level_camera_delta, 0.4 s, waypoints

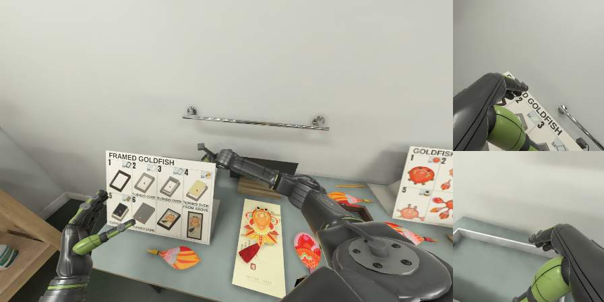R -125 518 555, -61 79 6, 9 0 100, 96, tips 15 -11 123, 21 104 125, 4 106 125, -12 106 122, -27 103 103. L -284 348 217, 55 -10 83, 81 29 -51, 96, tips 15 12 123, 21 -106 124, 4 -106 125, -13 -107 122, -28 -104 102. Base. Camera 603, 0 60 80, 100 0 0

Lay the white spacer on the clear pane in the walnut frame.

R491513502t500500500i500500500m500500500r500500500l500501499 L500500500500500500500 B500500500
